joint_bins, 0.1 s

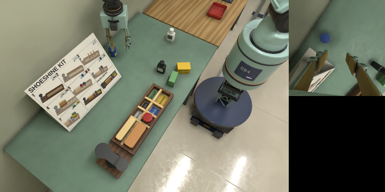R joints 57 43 97 1 41 92, 480 -671 955, 1 2 -100, -51 86 1, 72. Torso joints 155. Camera 1062 -119 1814, -40 -27 -88, -55 83 0

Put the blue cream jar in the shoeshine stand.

132 132 121 129 130 119 104 128
